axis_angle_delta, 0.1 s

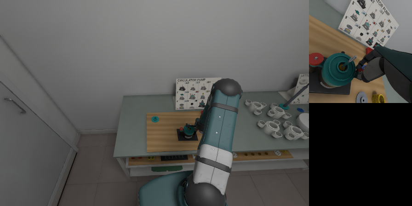R 499 -256 867, 0 0 -100, 85 -53 0, 3, tips 14 33 124, 19 57 124, 7 45 69. Camera 19 159 1739, 67 -12 -73, -18 -98 0

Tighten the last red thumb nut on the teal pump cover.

position: -0.1 -0.4 0.1; rotation: -0.07 -0.56 -0.83 0.3; gripper: 0.0; thumb: 0.5 0.5 -0.2; index: -0.3 -0.1 -0.1; middle: 0.0 0.0 -0.1
